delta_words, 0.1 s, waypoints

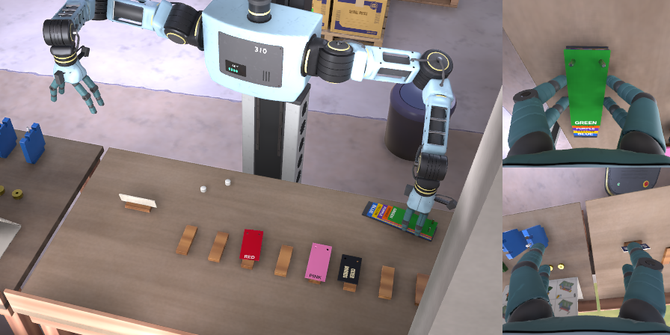R -486 1087 1326, 0 100 0, 92 0 -39, 112, tips 19 -66 131, 19 66 131, -19 66 131, -19 -66 131. L 468 1325 1085, 0 100 0, -47 0 -88, 51, tips 19 34 131, 19 -33 131, -19 -33 131, -19 34 131. Base. Camera 1352, 0 72 70, 100 0 0

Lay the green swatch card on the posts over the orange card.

R left 1 down 1 L left 1 down 2 tipaway 0 open 7t500505500i500496500m500496500r500504500 B500499499
